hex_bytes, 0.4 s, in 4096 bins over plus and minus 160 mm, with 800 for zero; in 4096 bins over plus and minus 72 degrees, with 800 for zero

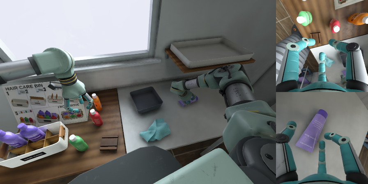R 390 655 552, 63 75 23, 38 -4 -92, 56, tips 0 -78 147, 14 7 147, -13 8 147. L -270 440 330, -2 100 -5, -41 4 91, 42, tips 0 29 146, 25 -14 146, -25 -15 147. Base. Head -23 46. Camera 724, 0 72 69, 100 0 0

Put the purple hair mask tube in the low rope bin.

7DD82C9FC7D17F87E89A3800800800800800800800800800800800800800800800B39800800800800800800800800800800800800800800
